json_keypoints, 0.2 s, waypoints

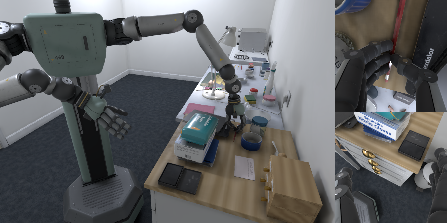R 477 120 208, 24 75 -62, 97 -25 7, 126, tips 0 -75 145, 23 74 147, 0 74 147, -23 74 147. L 478 695 18, 16 15 -98, -68 -70 -21, 0, tips 0 8 144, 23 -7 146, 0 -8 147, -23 -9 146. Camera 1146 -8 611, -80 37 -48, 42 91 0
{"right": {"points": [448.1, 29.6, 281.6, 406.4, 138.0, 202.6, 547.4, 101.2, 212.7], "thumb": [0.0, -75.4, 145.1], "index": [23.0, 74.2, 146.9], "middle": [0.0, 73.7, 146.7], "ring": [-23.0, 73.7, 146.7]}, "left": {"points": [458.9, 676.7, 135.5, 470.7, 687.5, 16.2, 484.3, 701.5, 20.5], "thumb": [0.0, 7.5, 143.7], "index": [23.0, -6.7, 146.1], "middle": [0.0, -7.7, 146.6], "ring": [-23.0, -8.9, 146.4]}}

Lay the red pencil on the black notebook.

{"right": {"points": [448.0, 30.3, 281.5, 406.9, 139.1, 202.6, 547.7, 101.2, 212.5], "thumb": [0.0, -74.9, 145.3], "index": [23.0, 74.1, 147.0], "middle": [0.0, 73.6, 146.8], "ring": [-23.0, 73.6, 146.8]}, "left": {"points": [428.2, 707.6, 132.7, 439.9, 717.8, 13.3, 453.5, 731.8, 17.5], "thumb": [0.0, 4.6, 142.7], "index": [23.0, -5.7, 145.2], "middle": [0.0, -4.2, 145.7], "ring": [-23.0, -7.1, 146.4]}}
